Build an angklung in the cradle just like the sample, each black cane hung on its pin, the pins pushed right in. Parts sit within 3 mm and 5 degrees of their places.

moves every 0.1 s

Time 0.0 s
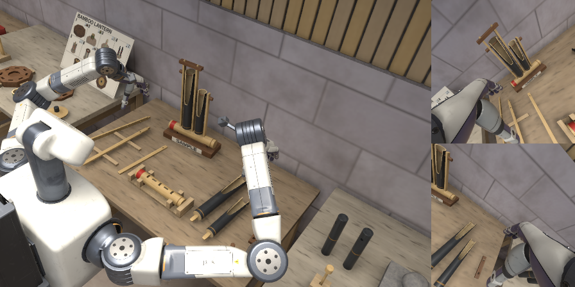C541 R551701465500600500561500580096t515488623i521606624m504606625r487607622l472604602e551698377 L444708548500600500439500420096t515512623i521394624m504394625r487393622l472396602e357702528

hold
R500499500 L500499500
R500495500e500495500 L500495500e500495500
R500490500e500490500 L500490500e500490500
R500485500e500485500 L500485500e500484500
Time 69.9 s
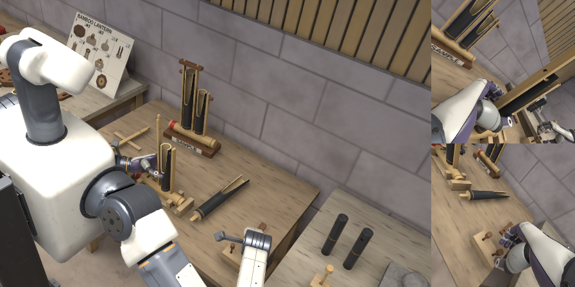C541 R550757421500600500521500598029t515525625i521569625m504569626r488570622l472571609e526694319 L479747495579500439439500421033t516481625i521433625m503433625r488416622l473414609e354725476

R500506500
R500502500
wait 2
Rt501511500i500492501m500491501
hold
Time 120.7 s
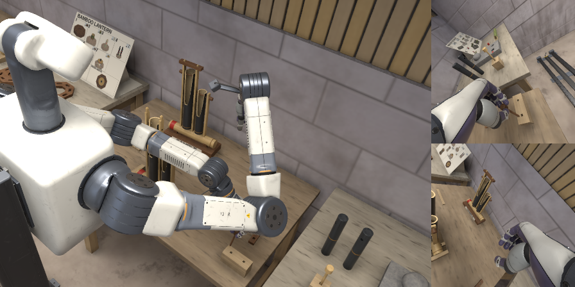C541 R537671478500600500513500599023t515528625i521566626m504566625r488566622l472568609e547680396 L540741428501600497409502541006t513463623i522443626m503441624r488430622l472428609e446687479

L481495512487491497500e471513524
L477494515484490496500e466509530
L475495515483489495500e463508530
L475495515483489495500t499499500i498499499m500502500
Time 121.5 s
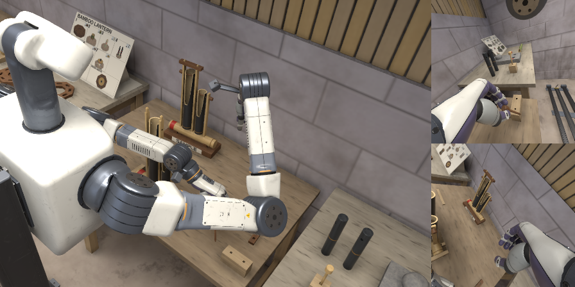C541 R536671478500600500513500599023t515528625i521566626m504566625r488566622l472568609e547680396 L522736439518588457403523507009t514466625i519441625m505443627r488430622l472428609e418699497

L475495514483489495500t500490498i501504501m500507497
L475496513483490495500
R495500501500502500500e501497501 L476496513483490496500
R485500504500505500500e502493503 L476496513483489496500t499496497i503499499m500499497
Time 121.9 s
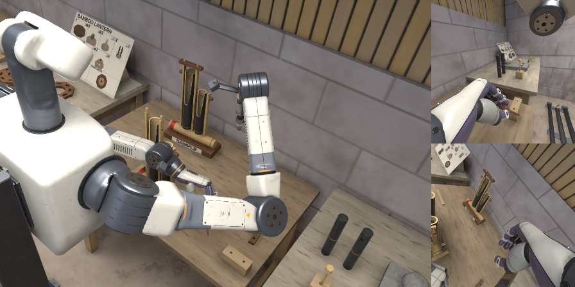C541 R536671478500600500513500599023t515528625i521566626m504566625r488566622l472568609e547680396 L514734443528577443404528490008t514465626i520443627m504443627r488430622l472428609e400705498

R471499509500509500500e501490510 L475496513483489495500t500494496i504493501m499496499
R458499513500512500500e500483518 L474496513483489495500t499495496i504493500m499496498
R448499516500514500500e499474525 L475496513484489495500t500493496i501498500m500501498
R445500516500516500500e497466530 L475496513483489495500t500495498i498504498m501506497
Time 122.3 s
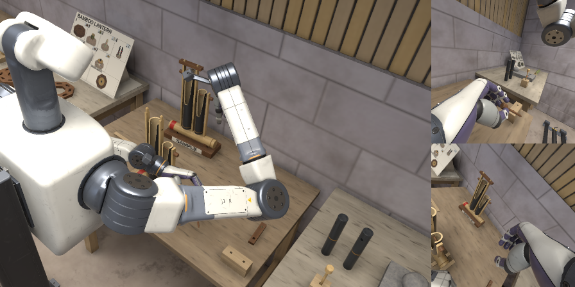C541 R519671484500600500531500595023t515528625i521566626m504566625r488566622l472568609e548673403 L504731449544559432410528467008t514461622i524438626m503438625r488430622l472428609e384710495

R444501516500517500500e493462535 L476496512483489495500t500496500i497506499m501508498
R445500516500517500500e487460539 L476496512483489496500
R445500517500516501500e480457542 L476496512483489495500
R446501518500515501500e476456541 L474496512483489495500t499501502i499504499
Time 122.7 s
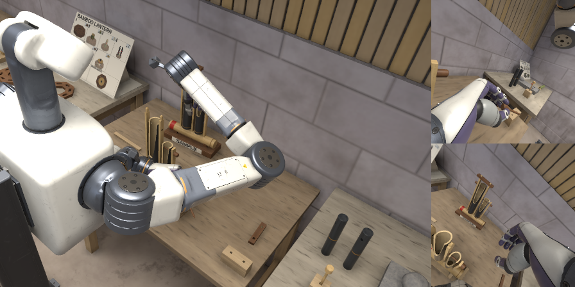C541 R497671492500600500551500586023t515528625i521566626m504566625r488566622l472568609e544658418 L495728454557539428418523447007t514463624i521441626m504441625r488430622l472428609e369712491

R448504519500513500500e474455538 L473496513483489495500t499501502i499506498
R452507521500509500500e470458534 L473495513484490495500i499507498
R455510523500506500500e469459529 L471495515484489495500t500496500i499506498
R459513525e467466526 L468494517483489495500t501492498i499503499
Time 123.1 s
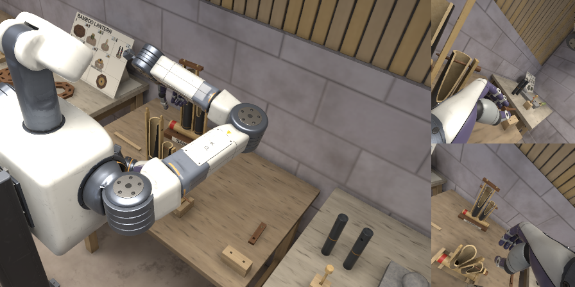C541 R479674501501600500561500579023t515528625i521566626m504566625r488566622l472568609e533641432 L485726460569520431428513432008t513468626i520446625m504443624r488430622l472428609e356710488

R466517523e472483521 L463492520483489496500t501490496i500500499
R473522518e479500516 L459489524484490496500
R483527511e485511512 L456488527487492496500
R492529505e495514505 L455487530491495497500
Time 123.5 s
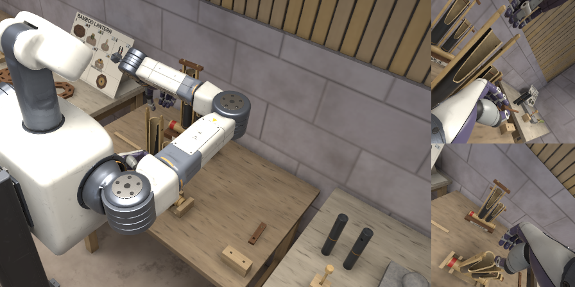C541 R470683508501600500561500579023t515528625i521566626m504566625r488566622l472568609e523638440 L469721471578503438438502422007t514465624i521443625m504442625r488430622l472428609e342699491

R499529502 L455486532495497498500
R501528500 L456486533
R500524500 L456486533
R500518500 L456485533
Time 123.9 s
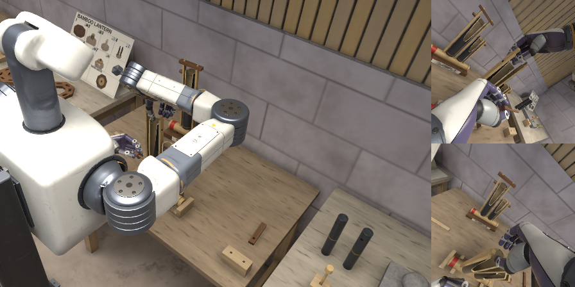C541 R470694508500600500561500579023t515528625i521566626m504566625r488566622l472568609e523644440 L452715485580501440440500420007t514465624i521443625m504442625r488430622l472428609e331679497

R500514500 L455485534
R500513500 L455485534
R500510499 L456485536
L459486537
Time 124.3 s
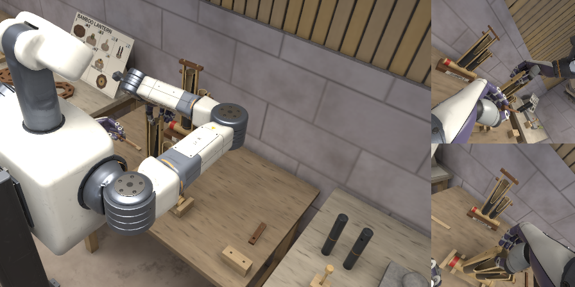C541 R470698508500600500561500579023t515528625i521566626m504566625r488566622l472568609e523647440 L435709499580501439439500420007t514465624i521443625m504442625r488430622l472428609e323661496

R500501500 L466484543499500499500
L477484548499499499500
L491484552499499498500
L503486552499498498500
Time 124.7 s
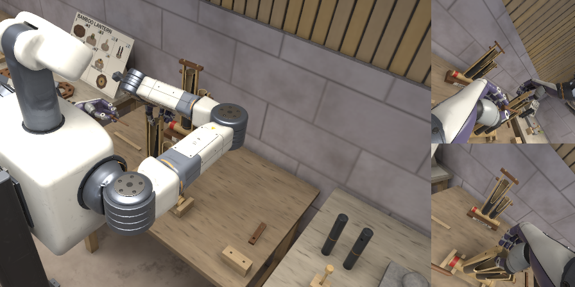C541 R470698508500600500561500579023t515528625i521566626m504566625r488566622l472568609e523647440 L428703518580499440440500420007t514465624i521443625m504442625r488430622l472428609e320655496

L515488541
L525490522499498499500
L528494504
L525496493
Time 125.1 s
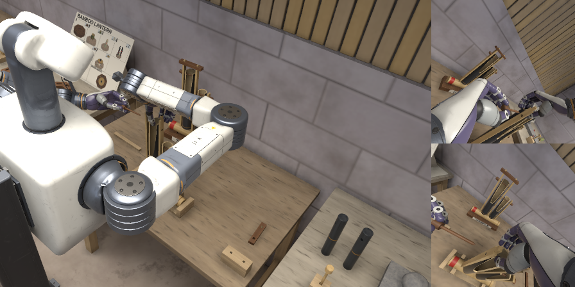C541 R470698508501600500561500579023t515528625i521566626m504566625r488566622l472568609e523647440 L437700526581497442442500419007t514465624i521443625m504442625r488430622l472428609e325660499

L517498492
L508500495
hold
hold
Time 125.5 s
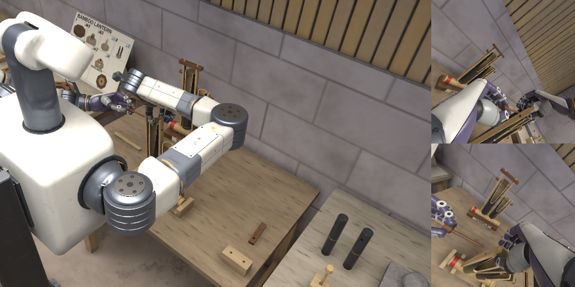C541 R470698508500600500561500579023t515528625i521566626m504566625r488566622l472568609e523647440 L440700524581497442442500419007t514465624i521443625m504442625r488430622l472428609e326662499

hold
Rt501508500i500493500m500493500
Rt501511500i500492500m500492501
Rt501510500i500492500m500492501
Ri500493500m500494500
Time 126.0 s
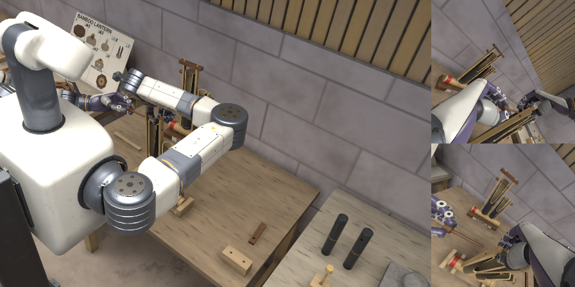C541 R470698508500600500561500579009t516535625i521560626m504559626r488566622l472568609e523647440 L440700524581497442442500419007t514465624i521443625m504442625r488430622l472428609e326662499

hold
hold
Rt500501499m500498499
Rt499503499i500499499m501497499
Rt499504498m501496498
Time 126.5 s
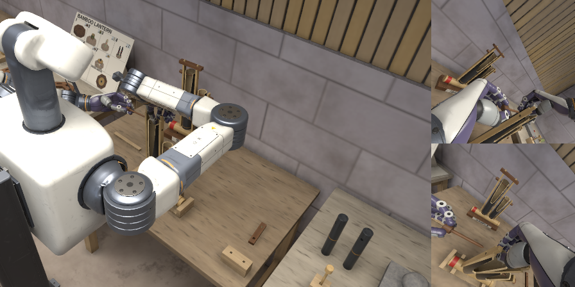C541 R470698508500600500561500579002t516538625i521555626m504555625r488566622l472568609e523647440 L440700524581497442442500419007t514465624i521443625m504442625r488430622l472428609e326662499

Ri500500499
Rt499506498i499499499
Rt499507498m499498498
Rt499508498m499498499
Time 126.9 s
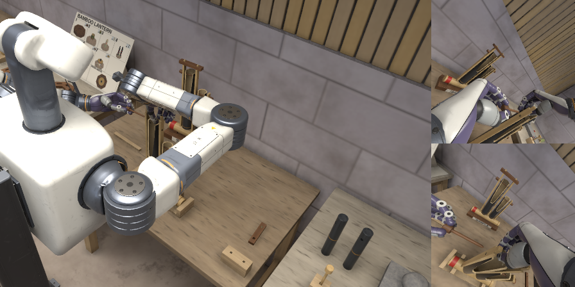C541 R470698508500600500561500579000t515540624i520555625m504554625r488566622l472568609e523647440 L440700524581497442442500419007t514465624i521443625m504442625r488430622l472428609e326662499

R500499500500499500500t499509498i500498500m499498499 L500499499501501502500
R501496499500497500500i501496500 L501498498503504505500
R501495498501496500500 L501498497504504505500
R501496498501496500500
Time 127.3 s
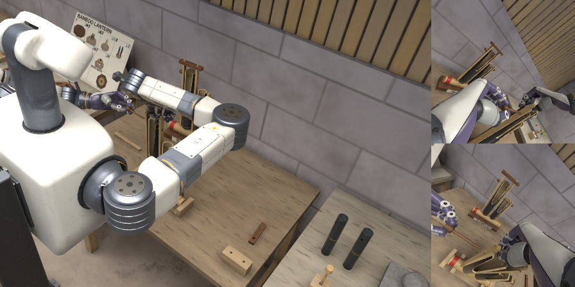C541 R470697507501600501558499582000t514541624i522555626m503555625r488566622l472568609e524647439 L441699523579503439439500421007t514465624i521443625m504442625r488430622l472428609e325660500

R501499499500497500500 L500500499501501501500
hold
hold
hold
hold
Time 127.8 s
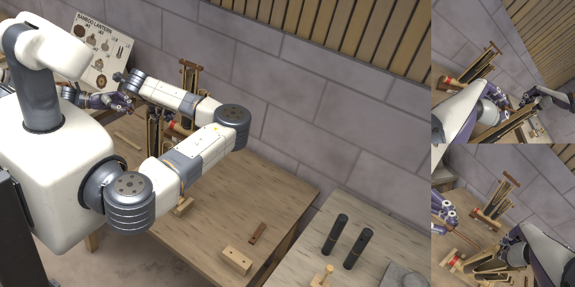C541 R470697507501600501556499583000t514541624i522555626m503555625r488566622l472568609e525646439 L440699523579504438438500421007t514465624i521443625m504442625r488430622l472428609e325660500

hold
L503500498
L505500497499500500500
L506500496
L505500496
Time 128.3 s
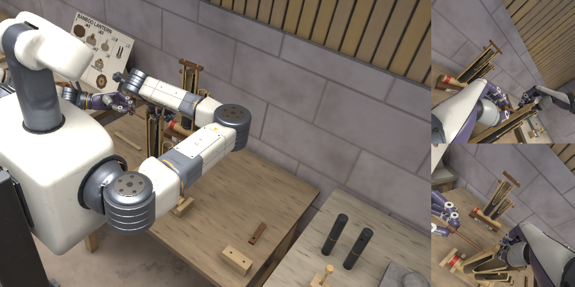C541 R470697507501600500556499583000t514541624i522555626m503555625r488566622l472568609e525646439 L442699522579504438438499421007t514465624i521443625m504442625r488430622l472428609e326661500

R499499499 L505500496
R498498499 L505500496
L505500496
R499499500 L505500496
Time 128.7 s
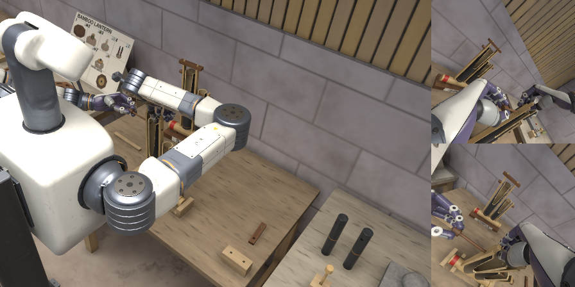C541 R470697507501600501556499583000t514541624i522555626m503555625r488566622l472568609e525646439 L444699520579504438438499421007t514465624i521443625m504442625r488430622l472428609e326662500

L506500496
L507500495
L508500495
L508500494
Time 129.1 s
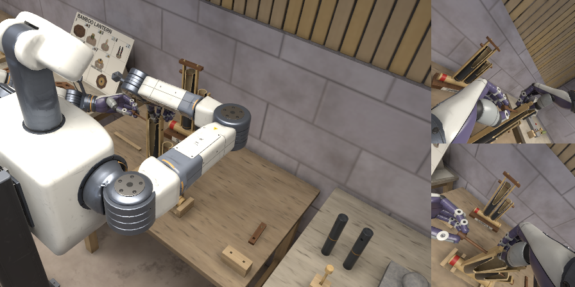C541 R470697507501600500556499583000t514541624i522555626m503555625r488566622l472568609e525646439 L446699519579504438438499421007t514465624i521443625m504442625r488430622l472428609e327663501

L508500494
L508500494
hold
hold
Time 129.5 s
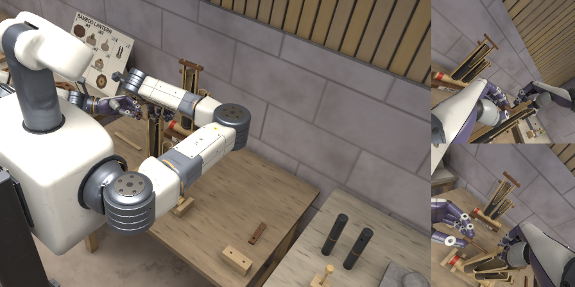C541 R469697507501600500556499583000t514541624i522555626m503555625r488566622l472568609e525646439 L449699516579503438438499421007t514465624i521443625m504442625r488430622l472428609e328664501

Lt500497499i501500501
Lt500495500i501502501
Lt500494499i501503500
R500500500 L501500499t500491499i500503500
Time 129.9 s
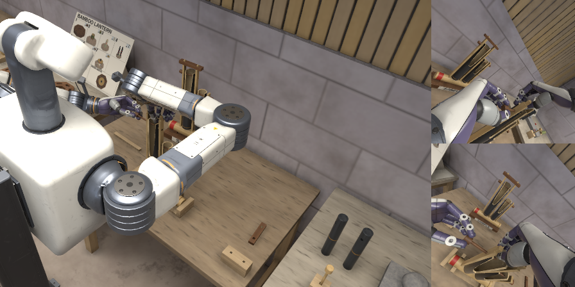C541 R469697507501600500556499583000t514541624i522555626m503555625r488566622l472568609e525646439 L449699516579504438438499421008t514465625i522443626m504442625r488430622l472428609e328664501

L503500498t501490497i499502499
L505501497t501489496i498501499
L507501496
L507500495
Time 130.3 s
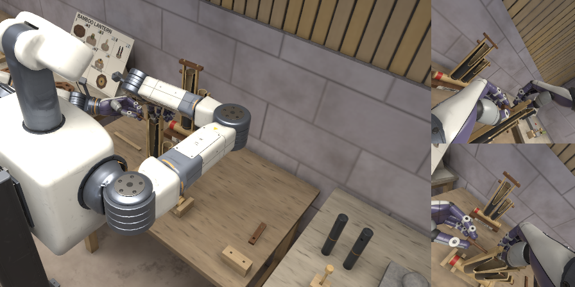C541 R469697507501600501556499583000t514541624i522555626m503555625r488566622l472568609e525646439 L450700516579504438438499421007t514463625i521442626m504441625r488430622l472428609e329665501

L507500495t499500500i501502499
R500500499 L507500495i501503499
L507500495t499500500i501504498
R500500500 L507500495t499498499i500504499
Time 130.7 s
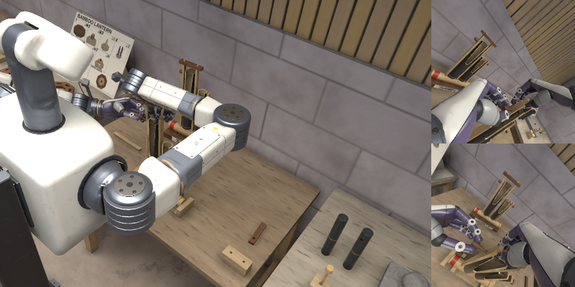C541 R469697507501600501556499583000t514541624i522555626m503555625r488566622l472568609e525646439 L454700513579503438438499421008t514466625i522444625m504442625r488430622l472428609e330667502

L507500495t500495498
L507500495t500492497i499501500
L507500495
L506500496
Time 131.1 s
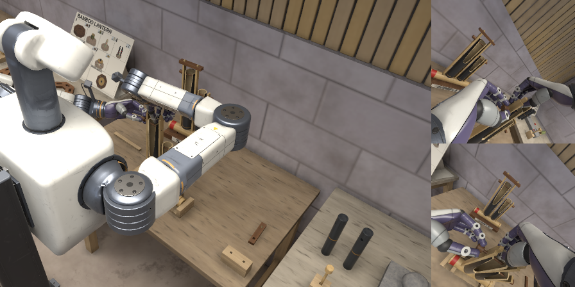C541 R469697507501600500556499583000t514541624i522555626m503555625r488566622l472568609e525646439 L456700511579504438438499421007t514465624i521444625m504442625r488430622l472428609e331669502

hold
L501500499
hold
hold
R501500499 L501500499t499497500i500499500
